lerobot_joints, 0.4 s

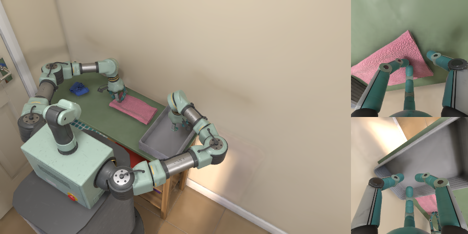R joints 93 41 -91 108 -131 104 95, 521 -190 139, 20 0 -98, -49 87 -10, 28, tips 0 -22 147, 19 11 146, -19 11 146. L joints 78 38 -88 79 117 -91 -23, 570 215 23, 0 -19 -98, -1 98 -19, 30, tips 0 50 146, 9 -5 147, -8 -5 147. Torso joints 312. Base. Camera -316 -561 1388, 55 26 -79, 51 -86 7
{"right_j1.pos": 92.9, "right_j2.pos": 41.1, "right_j3.pos": -90.9, "right_j4.pos": 108.2, "right_j5.pos": -130.7, "right_j6.pos": 103.7, "right_j7.pos": 95.0, "right_grip.pos": 20, "right_thumb_x.pos": 0.0, "right_thumb_y.pos": -22.4, "right_thumb_z.pos": 146.7, "right_index_x.pos": 18.9, "right_index_y.pos": 11.4, "right_index_z.pos": 146.3, "right_middle_x.pos": -19.2, "right_middle_y.pos": 11.0, "right_middle_z.pos": 146.2, "left_j1.pos": 78.1, "left_j2.pos": 38.3, "left_j3.pos": -87.6, "left_j4.pos": 79.4, "left_j5.pos": 116.6, "left_j6.pos": -90.7, "left_j7.pos": -22.9, "left_grip.pos": 21, "left_thumb_x.pos": 0.0, "left_thumb_y.pos": 49.8, "left_thumb_z.pos": 146.4, "left_index_x.pos": 8.5, "left_index_y.pos": -5.1, "left_index_z.pos": 146.6, "left_middle_x.pos": -8.4, "left_middle_y.pos": -5.0, "left_middle_z.pos": 146.6, "t1.pos": 311.9, "forward.pos": 0.0, "left.pos": 0.0, "turn_left.pos": 0.0}

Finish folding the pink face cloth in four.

{"right_j1.pos": 92.9, "right_j2.pos": 41.1, "right_j3.pos": -90.9, "right_j4.pos": 108.1, "right_j5.pos": -130.7, "right_j6.pos": 103.7, "right_j7.pos": 95.0, "right_grip.pos": 20, "right_thumb_x.pos": 0.0, "right_thumb_y.pos": -23.2, "right_thumb_z.pos": 146.6, "right_index_x.pos": 18.8, "right_index_y.pos": 11.5, "right_index_z.pos": 146.3, "right_middle_x.pos": -19.1, "right_middle_y.pos": 10.8, "right_middle_z.pos": 146.3, "left_j1.pos": 77.8, "left_j2.pos": 38.2, "left_j3.pos": -87.5, "left_j4.pos": 79.2, "left_j5.pos": 116.6, "left_j6.pos": -90.4, "left_j7.pos": -23.2, "left_grip.pos": 7, "left_thumb_x.pos": 0.0, "left_thumb_y.pos": 44.0, "left_thumb_z.pos": 146.6, "left_index_x.pos": 3.0, "left_index_y.pos": -1.5, "left_index_z.pos": 146.4, "left_middle_x.pos": -2.5, "left_middle_y.pos": -1.4, "left_middle_z.pos": 146.4, "t1.pos": 311.7, "forward.pos": 0.0, "left.pos": 0.1, "turn_left.pos": 0.0}
